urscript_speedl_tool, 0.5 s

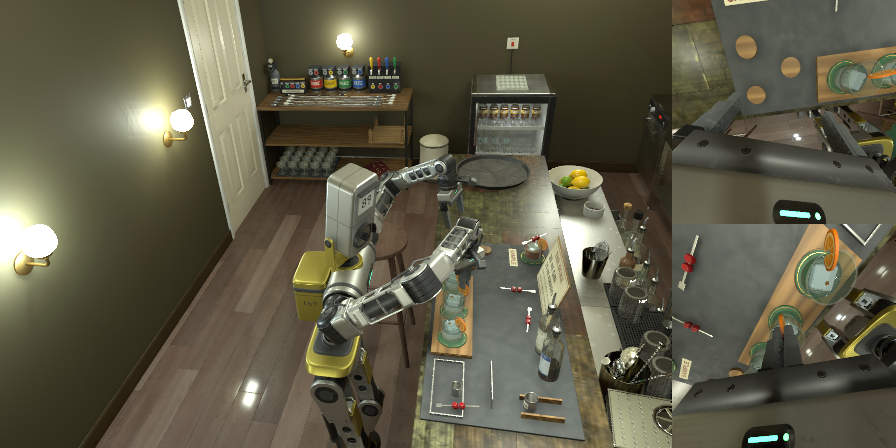R 315 1079 1294, 0 100 0, -85 -1 -52, 4. L 348 1045 1631, 18 98 -12, -54 0 -84, 110. Base. Camera 1249, -4 54 84, 100 8 0

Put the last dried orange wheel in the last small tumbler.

speedl(in_tool([-0.018, -0.006, -0.003, 0.01, -0.01, 0.08]), a=5) # right
rq_move(245) # right
speedl(in_tool([0.000, 0.000, 0.000, 0.00, 0.00, 0.00]), a=5) # left
rq_move(0) # left
set_base([0.000, 0.000, 0.000])
